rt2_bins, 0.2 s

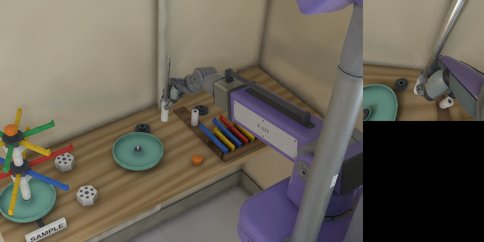R 719 30 125, 15 39 -91, 94 -35 0, 17, tips 15 30 122, 23 62 122, 7 63 123, -8 28 68, -16 30 59. Base. Camera -457 808 1297, 61 -44 -66, -56 -83 3

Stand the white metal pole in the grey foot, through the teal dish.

0 118 155 131 128 128 187 248 128 128 128 128 128 128 128 128 128 128 128 127 128 129 127 128 128 128
